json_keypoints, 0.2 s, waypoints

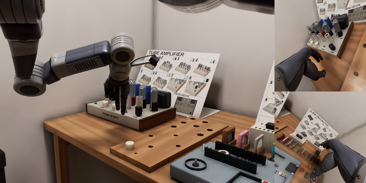R 481 -313 332, 0 0 -100, 100 0 0, 96, tips 15 -12 123, 21 106 124, 4 106 125, -13 107 122, -28 104 102. L 419 254 101, 1 1 -100, -55 -83 -1, 35, tips 15 -21 124, 24 -71 125, 6 -72 125, -10 -40 66, -21 -39 60. Base. Camera -147 -355 342, 71 67 -22, 69 -73 0
{"right": {"points": [481.4, -313.1, 451.6, 423.1, -312.9, 331.7, 539.1, -312.9, 331.4], "thumb": [15.0, -12.0, 123.1], "index": [21.1, 105.6, 124.2], "middle": [4.0, 106.3, 125.3], "ring": [-12.5, 106.7, 121.6], "little": [-28.1, 104.4, 102.2]}, "left": {"points": [418.3, 253.1, 220.5, 403.8, 230.9, 100.3, 434.3, 277.1, 100.8], "thumb": [14.8, -21.5, 124.0], "index": [24.1, -71.5, 125.5], "middle": [6.1, -72.1, 125.3], "ring": [-9.5, -40.1, 66.0], "little": [-21.0, -38.9, 59.6]}, "base": [0.0, 0.0, 0.000]}

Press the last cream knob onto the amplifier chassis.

{"right": {"points": [481.5, -313.1, 451.9, 423.2, -312.8, 332.0, 539.2, -312.8, 331.7]}, "left": {"points": [399.3, 222.7, 220.2, 380.8, 202.2, 100.2, 417.8, 243.5, 100.2], "thumb": [14.9, -21.3, 124.0], "index": [24.0, -71.5, 125.4], "middle": [6.1, -72.2, 125.3], "ring": [-9.6, -40.1, 66.0], "little": [-20.7, -38.8, 59.6]}, "base": [-0.1, 0.0, 0.000]}
